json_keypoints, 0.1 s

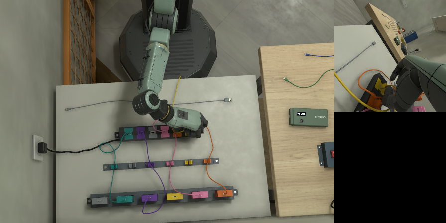R 625 47 907, 39 13 -91, 0 99 14, 10, tips 23 35 129, 23 77 131, 8 53 90, -14 48 80. Base. Camera 818 -56 2269, -20 1 -98, 6 100 0
{"arm": {"points": [577.4, 31.3, 1015.8, 624.6, 31.8, 904.4, 624.6, 61.6, 908.6], "thumb": [23.1, 35.4, 128.6], "index": [23.4, 76.7, 130.7], "middle": [8.1, 52.5, 89.7], "ring": [-13.7, 48.4, 79.5]}, "base": [0.0, 0.0, 0.000]}

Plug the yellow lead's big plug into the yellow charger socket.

{"arm": {"points": [577.0, 33.9, 1015.2, 623.6, 29.8, 903.5, 623.5, 62.8, 907.2], "thumb": [22.5, 31.8, 129.8], "index": [22.8, 76.5, 130.1], "middle": [8.1, 52.6, 90.0], "ring": [-13.7, 48.4, 79.6]}}
